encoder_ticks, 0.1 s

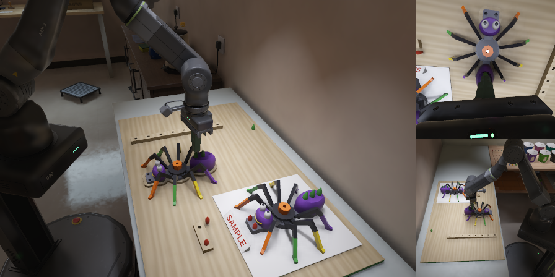R joints -18 47 87 0 46 -23, 561 91 906, 0 0 -100, -65 76 0, 0. Torso joints 503. Base. Camera 708 -548 1399, -14 81 -57, 98 19 2
1846,2579,3039,2045,2575,1787,0,503,0,0,2048

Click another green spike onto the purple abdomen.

1846,2590,3039,2045,2563,1787,0,503,0,0,2048
